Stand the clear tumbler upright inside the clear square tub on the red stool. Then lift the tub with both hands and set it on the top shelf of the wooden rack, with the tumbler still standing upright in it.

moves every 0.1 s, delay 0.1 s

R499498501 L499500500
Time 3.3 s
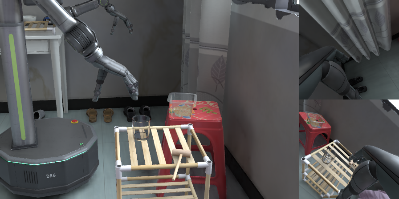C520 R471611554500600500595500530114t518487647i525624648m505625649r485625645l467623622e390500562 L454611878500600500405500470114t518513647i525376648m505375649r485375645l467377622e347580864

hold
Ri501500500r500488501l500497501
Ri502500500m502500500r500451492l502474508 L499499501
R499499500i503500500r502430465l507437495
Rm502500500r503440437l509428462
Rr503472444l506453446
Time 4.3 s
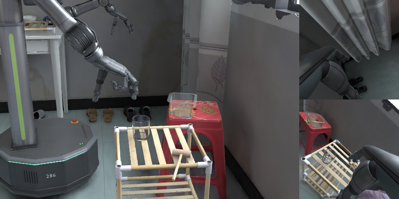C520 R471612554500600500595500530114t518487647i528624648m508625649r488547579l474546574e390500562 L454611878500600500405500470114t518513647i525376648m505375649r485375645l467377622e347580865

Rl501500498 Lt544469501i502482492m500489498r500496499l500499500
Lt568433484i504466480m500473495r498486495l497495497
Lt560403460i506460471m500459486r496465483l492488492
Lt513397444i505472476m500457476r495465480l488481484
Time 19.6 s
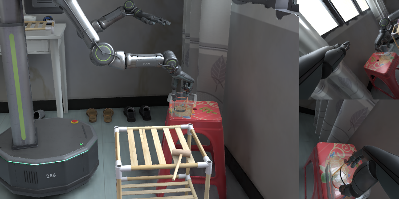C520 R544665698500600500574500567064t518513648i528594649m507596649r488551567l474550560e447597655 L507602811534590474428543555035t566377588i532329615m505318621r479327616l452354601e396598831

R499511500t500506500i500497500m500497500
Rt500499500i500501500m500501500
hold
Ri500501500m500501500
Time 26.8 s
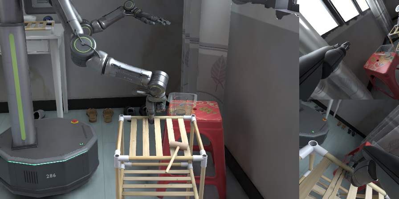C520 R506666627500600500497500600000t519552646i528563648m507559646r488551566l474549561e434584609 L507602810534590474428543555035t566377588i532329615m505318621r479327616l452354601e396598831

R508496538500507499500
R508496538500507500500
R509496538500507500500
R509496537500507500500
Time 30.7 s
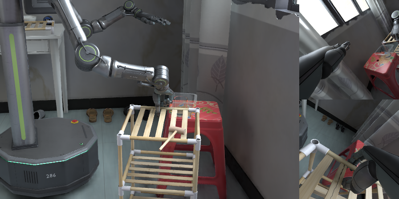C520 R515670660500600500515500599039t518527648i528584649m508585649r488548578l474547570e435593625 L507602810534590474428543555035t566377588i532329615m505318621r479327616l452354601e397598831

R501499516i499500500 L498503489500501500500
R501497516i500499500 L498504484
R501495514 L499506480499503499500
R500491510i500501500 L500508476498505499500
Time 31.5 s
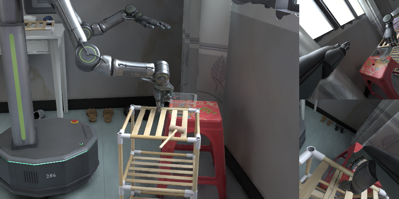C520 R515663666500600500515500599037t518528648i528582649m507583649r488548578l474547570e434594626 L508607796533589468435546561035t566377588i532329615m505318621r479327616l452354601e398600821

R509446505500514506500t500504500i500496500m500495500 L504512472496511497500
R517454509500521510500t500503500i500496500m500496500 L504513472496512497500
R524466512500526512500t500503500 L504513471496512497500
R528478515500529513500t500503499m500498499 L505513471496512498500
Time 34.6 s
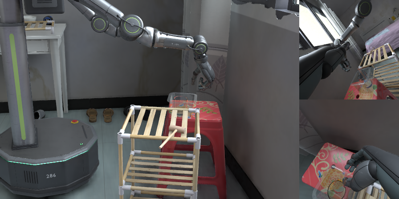C520 R564644691459583538589545498024t518535648i528577649m508577649r488548579l475547571e479568660 L520627748519579442476561575035t566377588i532329615m505318621r479327616l452354601e427583799

L498498500
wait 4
L499500500
R498497501e502502502 L499503500e505500501
Re502506500 L499505501e505503501
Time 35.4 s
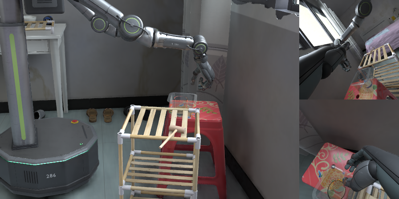C520 R564644691459583538589545498024t518535648i528577649m508577649r488548579l475547571e479568660 L520627748519579442476561575035t566377588i532329615m505318621r479327616l452354601e427583799

Re501509499 L498508501e504507501
Re501511498 L498510501e504509501
Re501512498 L498512500e504510501
Re501514497 L498514500e504512501
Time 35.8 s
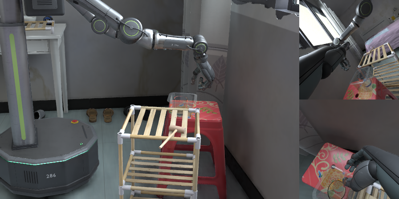C520 R564644691459583538589545498024t518535648i528577649m508577649r488548579l475547571e478573658 L520631748519579442476561575035t566377588i532329615m505318621r479327616l452354601e427587799

Re501516497 L498516500e504514501
Re502517497 L499518500e504517501
Re502519496 L499520501e504519501
Re503520496 L499521501e504520501
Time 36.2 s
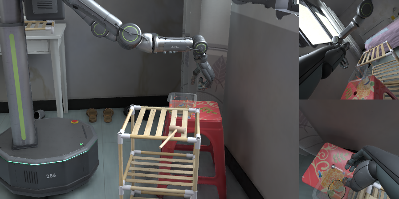C520 R564644691459583538589545497024t518535648i528577649m508577649r488548579l475547571e478579656 L520636748519579441476561575035t566377588i532329615m505318621r479327616l452354601e427593799

Re503520496 L498523501e504522501
Re504520496 L498524500e504522501
Re504520497 L498526500e504522501
Re504520497 L499527500e505522501
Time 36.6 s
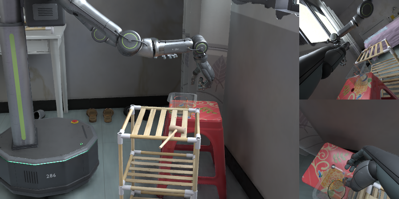C520 R564644691459583538589545497024t518535648i528577649m508577649r488548579l475547571e478587654 L520644748519579441476561575035t566377588i532329615m505318621r479327616l452354601e427601799

Re505520497 L499528500e505522501
Re505519497 L499529500e505523501
Re506519497 L498529501e505523501
Re506518498 L498527501e504523501
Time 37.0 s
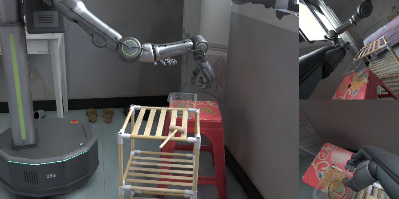C520 R564644691459583538589545497024t518535648i528577649m508577649r488548579l475547571e478594652 L520654748519579441476562575035t566377588i532329615m505318621r479327616l452354601e427609799

Re506517498 L498525501e504523501
Re507516499 L499524500e504523501
Re507517499 L499525500e504523501
Re507517499 L499526500e504524501
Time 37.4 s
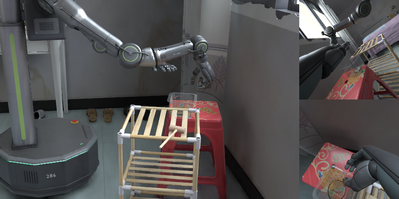C520 R564644691459583538589545497024t518535648i528577649m508577649r488548579l475547571e479600650 L520663748519579441476562575035t566377588i532329615m505318621r479327616l452354601e427617800

Re507517499 L498526500e504524501
Re507516499 L498525500e504524501
Re507515500 L498525500e503523501
Re507515500 L499524500e504523501
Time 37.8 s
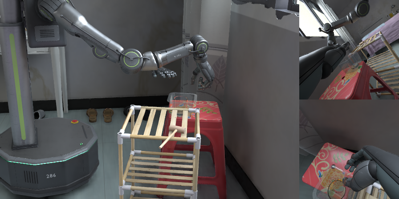C520 R564644691459583538589545497024t518535648i528577649m508577649r488548579l475547571e481606649 L520671748519579441476562575035t566377588i532329615m505318621r479327616l452354601e427626800

Re508515500 L499524501e504523501
Re508515500 L499524501e503524501
Re508514500 L499523501e503525501
Re508515501 L498522500e502526501
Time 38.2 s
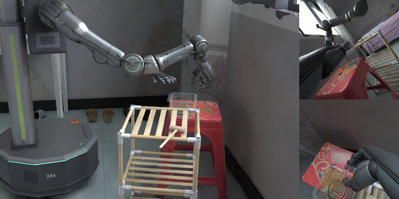C520 R564644691459583538589545497024t518535648i528577649m508577649r488548579l475547571e483611648 L520680748519579441476562575035t566377588i532329615m505318621r479327616l452354601e427635800

Re508514501 L498520500e501526500
Re507513501 L498519500e502524500
Re507510502 L499517500e503519501
R499499500e506508502 L499515500e503515501
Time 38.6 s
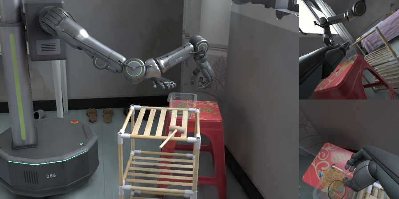C520 R564644691459583538589545497024t518535648i528577649m508577649r488548579l475547571e484616647 L520687748519579442476561575035t566377588i532329615m505318621r479327616l452354601e427643799

Re505507502 L499512500e503511501
Re504505503 L499510500e503509501
R499499501 L499508500e503507501
L499506500e503504501
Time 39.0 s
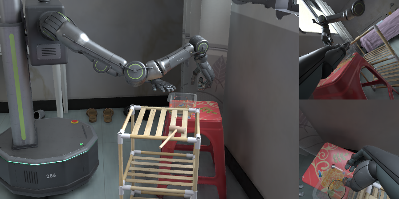C520 R564644691459583538589545497024t518535648i528577649m508577649r488548579l475547571e485618647 L520691748519579441476561575035t566377588i532329615m505318621r479327616l452354601e427647799

Le503502501
hold
hold
hold
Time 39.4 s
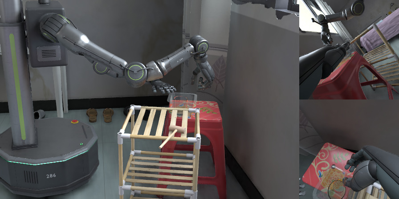C520 R564644691459583538589545498024t518535648i528577649m508577649r488548579l475547571e486619647 L521692748519579441476562575035t566377588i532329615m505318621r479327616l452354601e427648799

R499507501 L498499498
R499516501 L499499496
R499528501 L499499491500499500500
R499535501501500500500 L500499488500498500500
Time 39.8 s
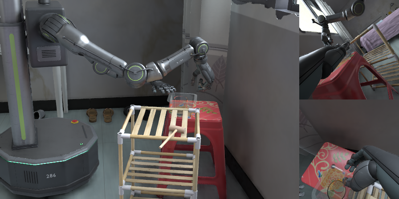C520 R564648691459583538589545498024t518535648i528577649m508577649r488548579l475547571e485620647 L520692747519579442476561575035t566377588i532329615m505318621r479327616l452354601e427649799

R499539501 L500499485500497500500
R499540501 L501499484500497500500
R498538501 L502499484500497500500
R498534501 L502498486
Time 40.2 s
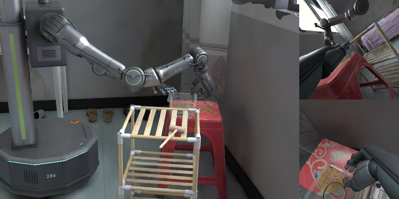C520 R564661691459582539589546498024t518535648i528577649m508577649r488548579l475547571e482626649 L521692742521579442473561574035t566377588i532329615m505318621r479327616l452354601e425650795

R498528501 L502498489
R498522500t500503500i500497500m500498500 L501498491
R498513501t500506500i500494500m500495500 L501499494
R496506501 L501499496
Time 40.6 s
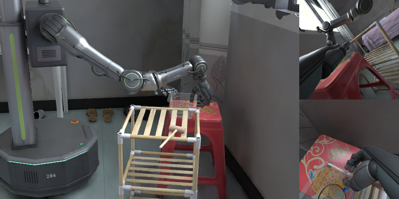C520 R563669691459583539589545498020t518537648i528574650m507575649r488548579l475547571e480629649 L522692738521579442472561574035t566377588i532329615m505318621r479327616l452354601e426649793

R495501501t500501500i500494500m500495500 L500499496
R495499501t500499500i500494500m500495500 L500498496
R495499501i500494500m500495500 L500499496
R495499501i500493500m500495500 L501499496
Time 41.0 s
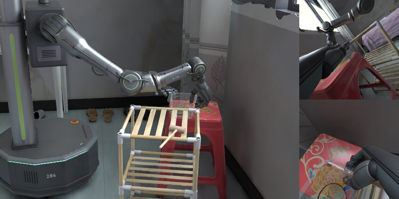C520 R562670691459583539589545498012t518538648i528567650m507569649r488548579l475547571e479630649 L522692737521579443472561574035t566377588i532329615m505318621r479327616l452354601e426649792

Ri500494500m500495500 L500499496
R497498501i500498499m500495500 L500498496
R497498501m500495500 L500498496
Rt501507498i499495498m500499498r500500499 L500498497
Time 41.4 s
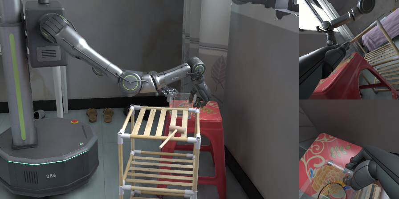C520 R562670692459583539589545498008t518538648i528563649m508563650r488548579l475547571e479631649 L523692736521579443472561574035t566377588i532329615m505318621r479327616l452354601e427648792

Rt501513497i498492498m500497497r500500497l500500498
Rt502519494i498489497m499494496r500500496l501500497 L499499499
Ri497490496m499494497
Rt501516495i497489496r500500497l501501497 Lm500501502
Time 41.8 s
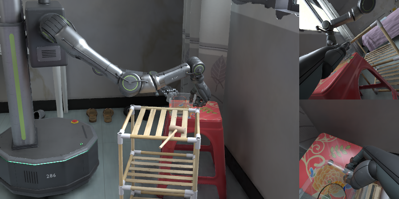C520 R561670692459583539589545498001t518543647i528561649m507562647r488548575l475547568e478631648 L523692735521579442472561574035t566377588i532329615m505318621r479327616l452354601e427648791

Rr500500497l501501497 Lm500499500
Rr500500497
Rr500501497l500500497
Rt502517494r500501497
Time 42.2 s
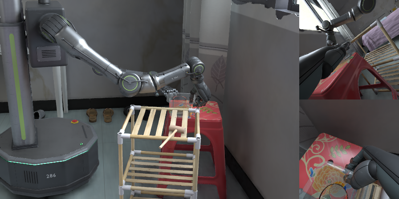C520 R561670692459583539589545498000t518543647i528559649m507562647r489548572l475548565e478631648 L523692735521579442472561574036t566377588i532329615m505317621r479327616l452354601e427648791

Rr500501497l500500497
Rr499501497l500501498 L500499499
hold
hold
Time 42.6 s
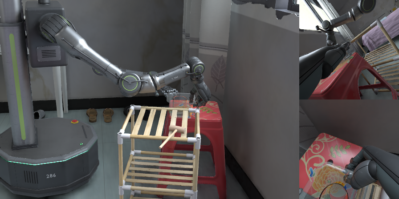C520 R561670692459583538589545498000t518543647i528559649m507562647r488549568l474549562e478631648 L523693735521579442472561574036t566377588i532329615m505317621r479327616l452354601e428647791

Rr500502498l500501499 L499498500
hold
hold
L499494501
R500498500 L499490502
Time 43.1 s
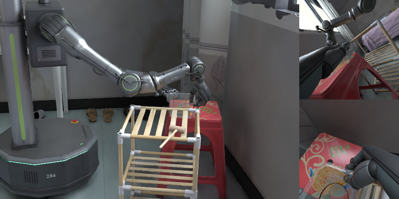C520 R561670692459583538589545498000t518543647i528559649m507562647r488551567l474550561e478631648 L523692735521579442472561574036t566377588i532329615m505317621r479327616l452354601e428647791

R500493500 L499485502
R500487500 L498481501
R499477500 L498475500
R496467497501502500500 L498468499499501499500
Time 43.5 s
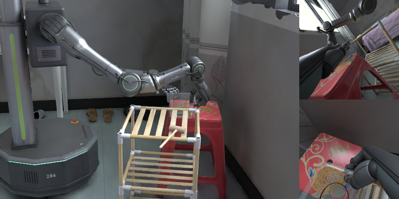C520 R561668691459583539589545498000t517543647i528559649m507563648r488551567l474550561e479630648 L523688735521579443472561574035t566377588i532329615m505318622r479327616l452354601e426649791

R489458489500505500500 L498460496499503499500
R482452479500510501500 L497455492499506499500
R474452469500514501500 L496453487500510500500m500499498
R467454463500518501500 L495455483500512500500
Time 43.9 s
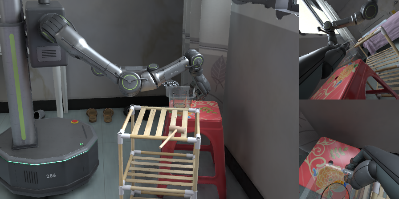C520 R558656688463583541589544492000t517543647i528559649m507563648r488551567l474550561e477629639 L523676734520579442476562575035t566377588i532329615m505318622r479327616l452354601e427648790

R460462457500521501500 L495463479500514500500
R456471454500523501500 L495472476499515500500
R453481453501523502500 L496482474499516500500
R454489454501523502500 L496490473499516500500m499499499
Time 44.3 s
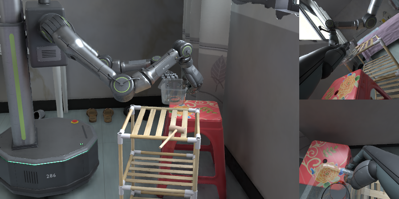C520 R547645674474583549585543471000t517543647i528559649m507563648r488551566l474550561e467628619 L521665727510579439487562578035t566377588i532329615m506318622r479327616l452354601e435639788

R458496460501520502500 L496496475500514500500
R464502467500517502500 L497502478500512500500
R474506477500512502500 L497507484500509500500
R483510485500508502500 L498510490
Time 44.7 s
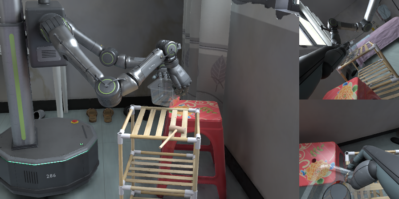C520 R535644662485583554576544453000t517543647i528558649m507564648r488551566l474550561e455625602 L520665719501579438500562579035t566377588i532329615m505318621r479327616l452354601e444627785

R490511492 L498511495
R495511496501502501500 L498511499500501500500
Lm501500500
R498503499501500501500 L498503502
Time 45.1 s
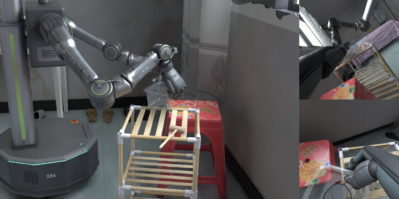C520 R532648659488583555574545449000t517543647i528558649m507563648r488551566l474550561e451626600 L520669716498578438502562578035t566377588i532329615m505318621r479327616l452354601e448619784

R498500495 L497501506
R497499489 L497502512
R497499480 L497502522
R496499473t504516495m500493498 L497501531
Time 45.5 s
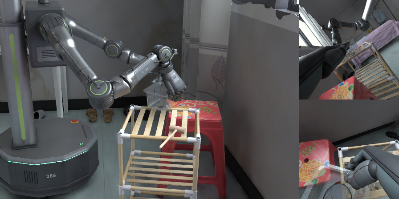C520 R531649657487582555573545449000t517543647i528558649m507563648r488551566l474550561e450624597 L520670719498579438503562579035t566377588i532329615m505318621r479327616l452354601e448619786

R496499468 L498498537
R495499466 L498495541
R495499466 L497493541
R495500466 L497492540
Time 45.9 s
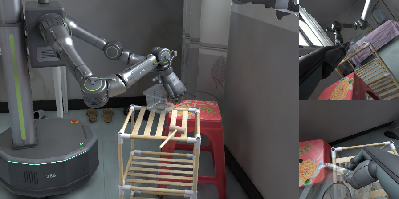C520 R530649647487582555573545449000t517543647i528558649m508562648r488551566l474550561e444617589 L520670730498579438503562579035t566377588i532329615m506318621r479327616l452354601e446623793

R495500466 L497493533
R495500467 L498494526
R496500471 L498496515
R497501477t503513495i498493497m499497498
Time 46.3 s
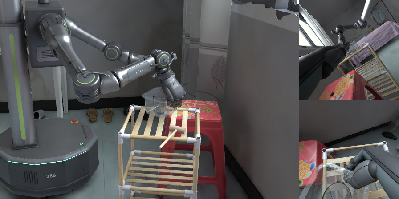C520 R529650637487582555573545449000t518542648i528558649m508561648r488551566l474550561e439610582 L520668740498579438503562579035t566377588i532329615m506318621r479327616l452354601e445625798

R497500486t501505499i499498499m500499500 L498498503
R498500493t499500500i500501500m500501500
Rt499500500
Ri500501500m500502500
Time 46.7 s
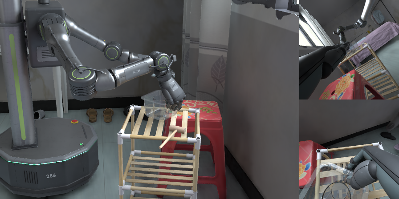C520 R528650632487582555573545449003t518540648i528560649m507562648r488551566l474550561e437607580 L520668742498579438502562579035t566377588i532329615m506318621r479327616l452354601e445625799

Rt500500499i500501500m500502500
Rt500499499i500503500m500504500
R499499500500500499500t500495499i500509500m500509500r500499502l500498502
Rt500490500i501517502m500512501r500499505l500499504
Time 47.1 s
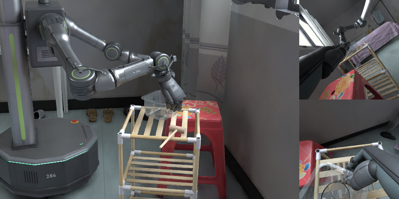C520 R528650632487582555573546449007t518538647i528561649m507565648r488551567l474549561e437607580 L520668742498579438502562579035t566377588i532329615m506318621r479327616l452354601e445625799

Rt500492500i501514500r500496506l501497505
Rt500497501r500498507l501499506
Ri500502499m500502500r500500505
Rr500501504l500501503
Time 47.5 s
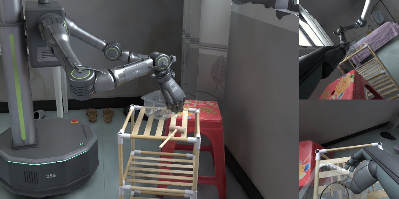C520 R528650632487582555574545449027t518531648i528576649m507576649r488548574l474547567e437607580 L520668742498579438503562579035t566377588i532329615m506318621r479327616l452354601e445625799

R500498500r500500503l500500502
R501498499
R502498498t500501500r500500502l501500501
R502498497t500502500r500500501l501500501
